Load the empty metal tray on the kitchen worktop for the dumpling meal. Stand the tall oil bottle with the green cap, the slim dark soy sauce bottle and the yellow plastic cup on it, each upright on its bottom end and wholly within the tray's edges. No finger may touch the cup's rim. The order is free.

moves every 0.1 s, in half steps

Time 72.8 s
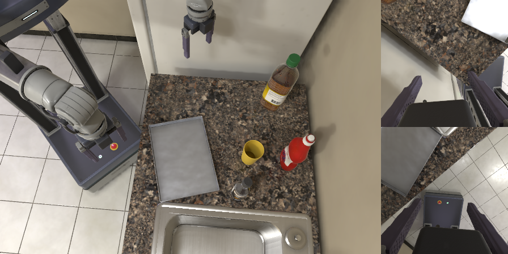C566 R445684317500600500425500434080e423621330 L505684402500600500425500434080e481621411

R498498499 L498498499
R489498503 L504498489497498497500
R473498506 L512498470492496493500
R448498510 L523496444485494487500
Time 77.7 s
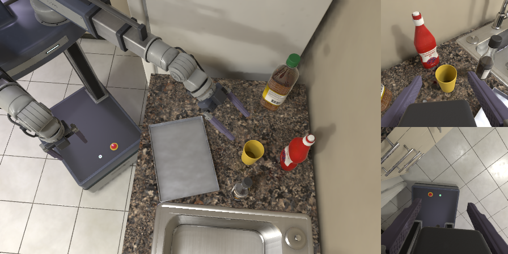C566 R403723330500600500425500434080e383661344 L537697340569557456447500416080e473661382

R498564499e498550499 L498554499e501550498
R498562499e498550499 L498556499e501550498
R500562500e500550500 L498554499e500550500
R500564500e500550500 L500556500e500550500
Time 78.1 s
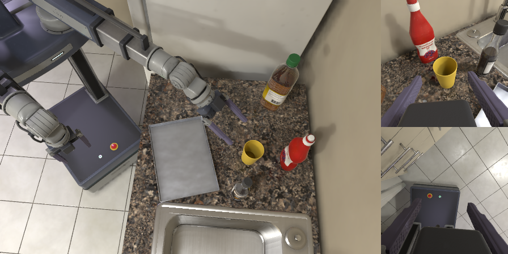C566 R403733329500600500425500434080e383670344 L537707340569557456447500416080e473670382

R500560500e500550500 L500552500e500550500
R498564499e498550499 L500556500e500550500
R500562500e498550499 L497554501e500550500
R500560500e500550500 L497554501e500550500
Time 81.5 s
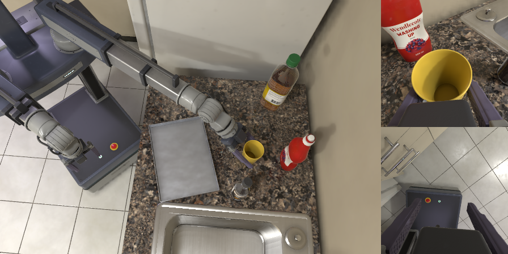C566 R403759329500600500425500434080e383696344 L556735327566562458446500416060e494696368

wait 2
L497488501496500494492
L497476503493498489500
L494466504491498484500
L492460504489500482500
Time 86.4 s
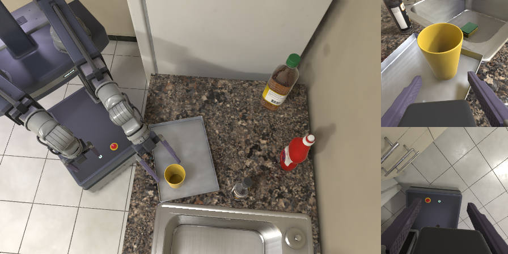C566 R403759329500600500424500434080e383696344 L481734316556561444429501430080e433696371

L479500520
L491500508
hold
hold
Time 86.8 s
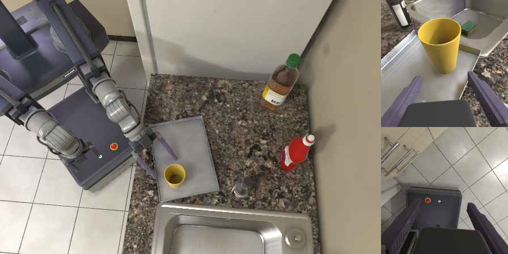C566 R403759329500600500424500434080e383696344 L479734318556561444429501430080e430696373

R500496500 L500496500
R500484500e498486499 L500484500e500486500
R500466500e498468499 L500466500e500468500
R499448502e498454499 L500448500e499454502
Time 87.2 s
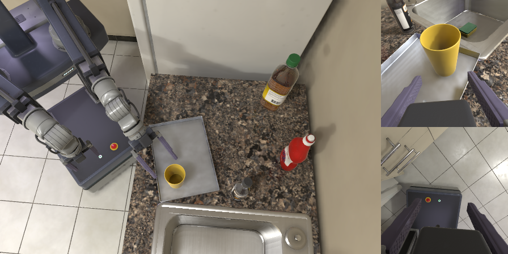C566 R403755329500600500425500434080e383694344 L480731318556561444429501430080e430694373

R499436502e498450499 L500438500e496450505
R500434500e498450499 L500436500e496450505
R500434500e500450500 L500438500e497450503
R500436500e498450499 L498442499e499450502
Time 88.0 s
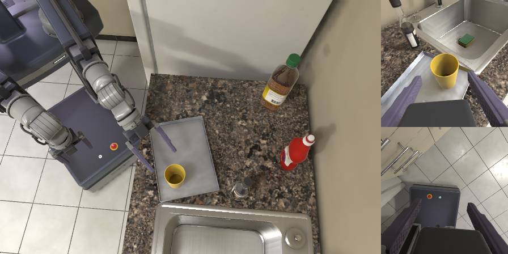C566 R403736329500600500425500434080e383674344 L479711318556561444429500430080e430674374

hold
R500500500
hold
hold
L520498498
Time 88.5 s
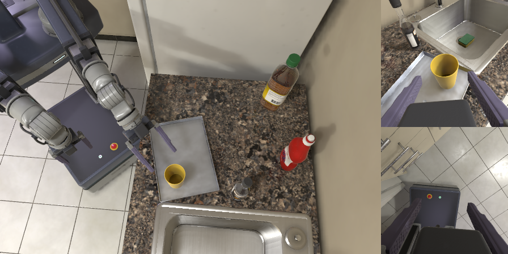C566 R403736329500600500424500434080e383673344 L480711318556561444429501430080e430673373

L542496493497498501500
L572494486498496499500
L590494482496496499500
L604492478497494497500
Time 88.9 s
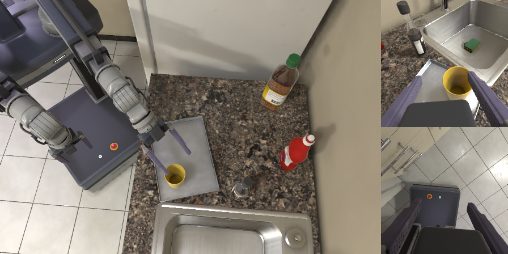C566 R403736329500600500425500434080e383673344 L493711315557560444430499428080e440673370

L613492477497494497500
L616492475499492497500
L615494477499492497500
L608494481499492497500
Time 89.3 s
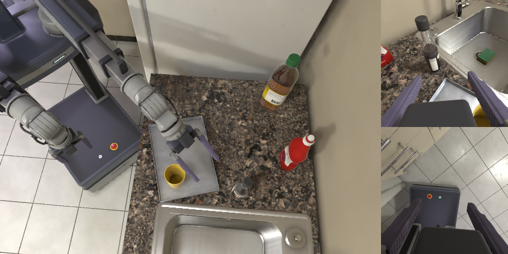C566 R403736329500600500425500434080e383673344 L513710311560559446433500425080e458673363

L595494485499494497500
L573494490498494499500
L552496496
L528496499
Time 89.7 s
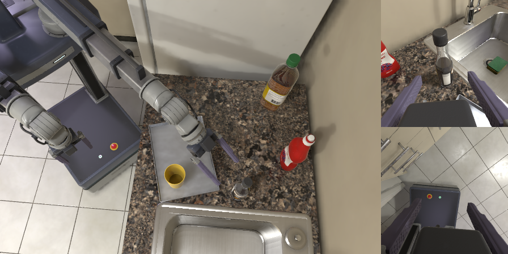C566 R403736329500600500425500434080e383673344 L529709309563558448436499423080e471673359

hold
hold
hold
L509502491502498501471
L522506478506498502500
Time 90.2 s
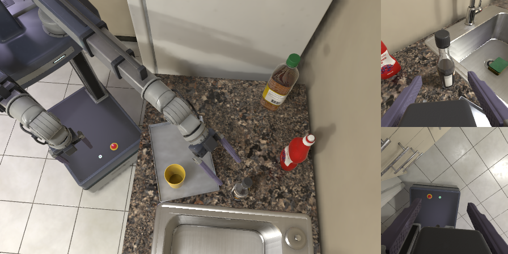C566 R403736329500600500425500434080e383673344 L530709308563558448437499423080e473673358

L538508462
L549506455503500503500
L551504456
L549500461
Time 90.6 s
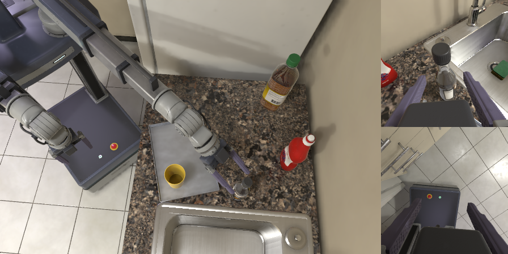C566 R403736329500600500425500434080e383673344 L539711300562560450437500422061e482673349

L538498468
L530498474
L518498485
hold
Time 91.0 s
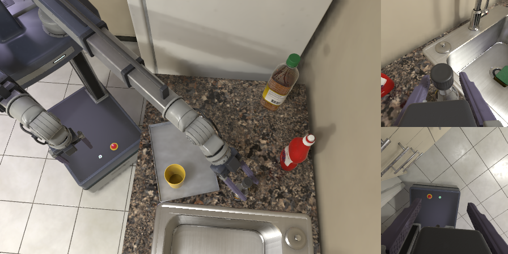C566 R403736329500600500425500434080e383673344 L545711295562561450437500422051e488673344

hold
hold
L497498501500500500460
L498498499500500500460
L498498499500500500460
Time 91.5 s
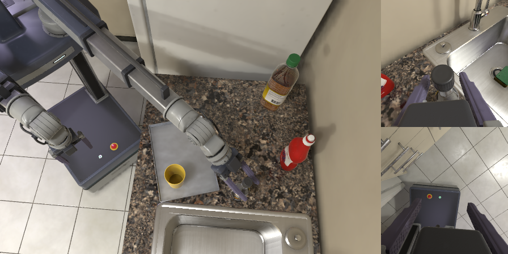C566 R403736329500600500425500434080e383673344 L545711295562561450437500422048e488673344

L500498500500500500460
L499498502500500500461
hold
hold
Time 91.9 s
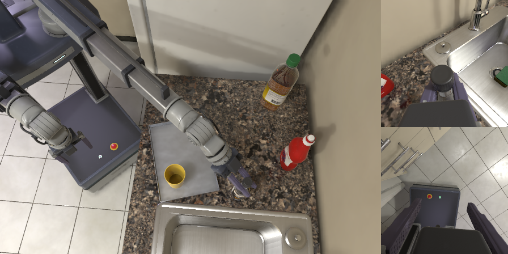C566 R403736329500600500425500434080e383673344 L545711295562561450437500422022e488673344

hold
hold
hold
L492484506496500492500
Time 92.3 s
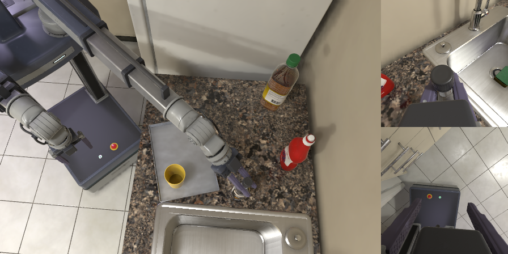C566 R403736329500600500425500434080e383673344 L545711295562561450437500422022e488673344

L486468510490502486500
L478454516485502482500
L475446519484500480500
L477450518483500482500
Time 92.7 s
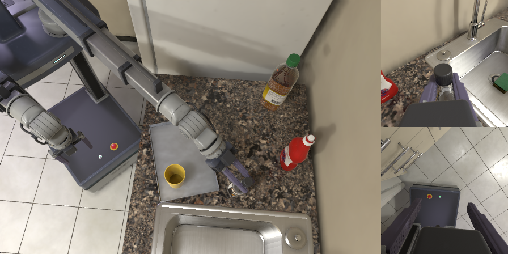C566 R403736329500600500425500434080e383673344 L542705298567550445437500423024e482673349

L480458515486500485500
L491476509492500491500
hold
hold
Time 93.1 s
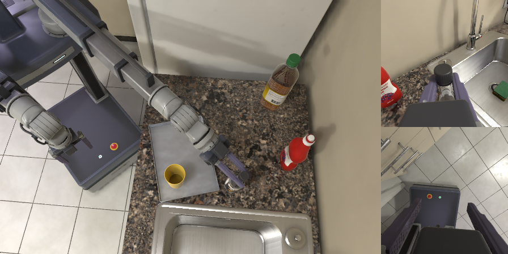C566 R403736329500600500424500434080e383673344 L540699300570542442437500423024e477673353

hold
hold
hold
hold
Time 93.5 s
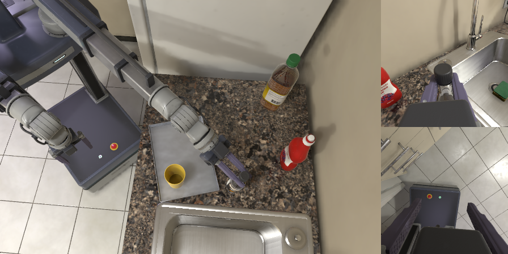C566 R403736329500600500424500434080e383673344 L540699300570542442437500423022e477673353

L488492504499500497500
L473486510495498496500
L456482517496496494500
L442482523496496494500
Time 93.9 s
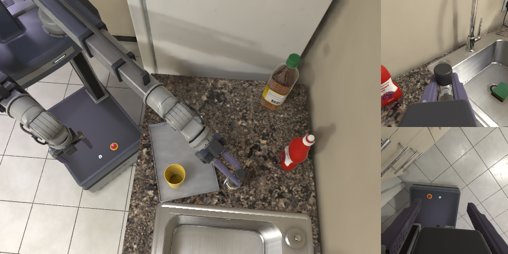C566 R403736329500600500424500434080e383673344 L536698301572539443438500422022e473673355

L425488528497496497500
L418492532498496499500
L421496529500496500500
L432496522500496500500
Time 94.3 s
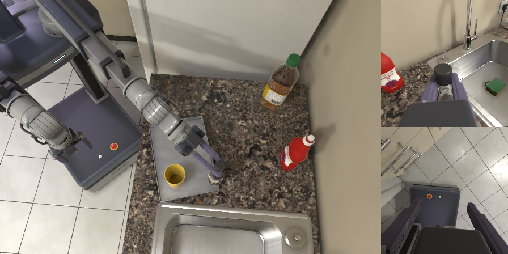C566 R403736329500600500424500434080e383673344 L521697307574537444440500420022e458673360

L449498515
L463498511
L481498506
hold
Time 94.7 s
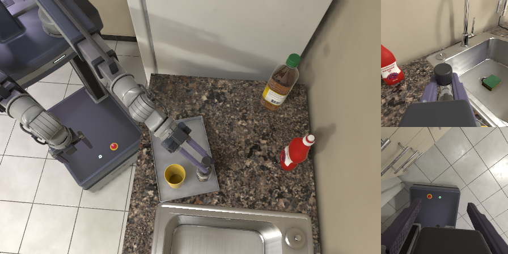C566 R403736329500600500425500434080e383673344 L514697309575537445441500419022e451673363

hold
hold
hold
hold
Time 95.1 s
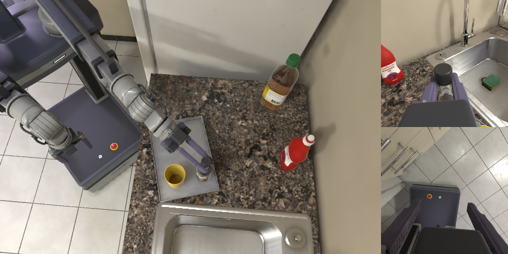C566 R403736329500600500425500434080e383673344 L514697309575537445441500420022e451673363

R498508499e498510499 L497506501e498510499
R498524499e498526499 L497522501e498526499
R500540500e498542499 L498538499e498542499
R499542502e500544500 L500542500e500544500
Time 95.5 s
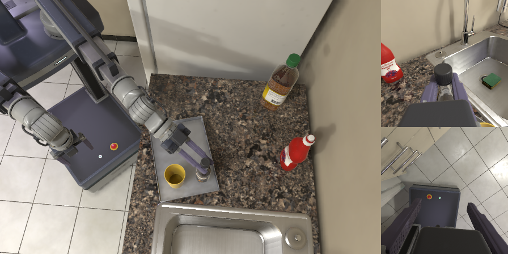C566 R403740329500600500425500434080e383677344 L513701309575537445441500420022e451677363

R499532502e500534500 L500532500e500534500
hold
R500502500
hold
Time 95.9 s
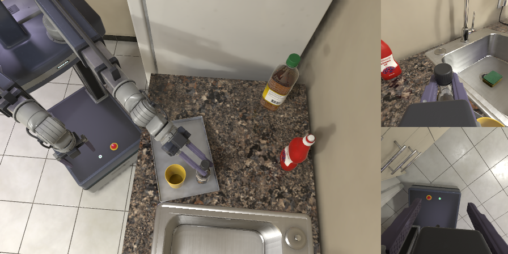C566 R403744330500600500424500434080e383681344 L513705309575537445441500420022e451681363

hold
hold
L500498500500500500534
hold
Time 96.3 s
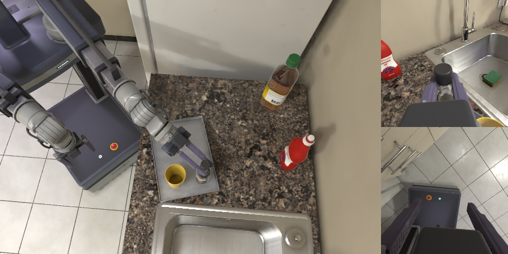C566 R403744329500600500425500434080e383681344 L514705309575537445441500420022e451681363

hold
hold
hold
hold
